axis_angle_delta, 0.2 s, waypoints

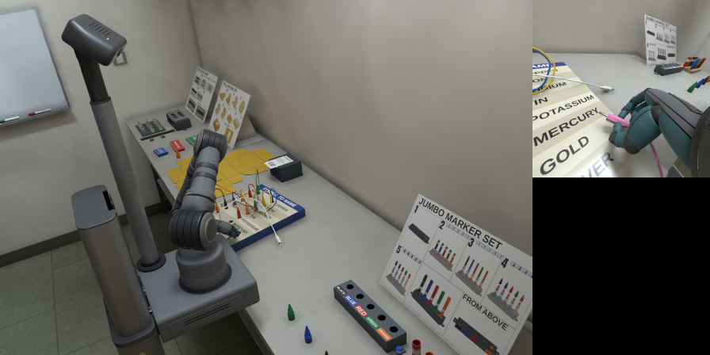R 245 307 60, 44 30 -84, 57 -82 0, 2, tips 14 28 90, 16 48 92, 5 38 53. Base. Camera -123 -1073 981, 32 84 -45, 90 -42 -14

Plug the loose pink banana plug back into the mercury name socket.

position: 0.0 0.0 3.1; rotation: -0.18 0.31 -0.93 9.1; gripper: 0.1; thumb: 0.3 1.6 -0.8; index: 0.3 -1.4 -0.9; middle: 0.0 0.0 0.0
base: 0.0 0.0 0.0
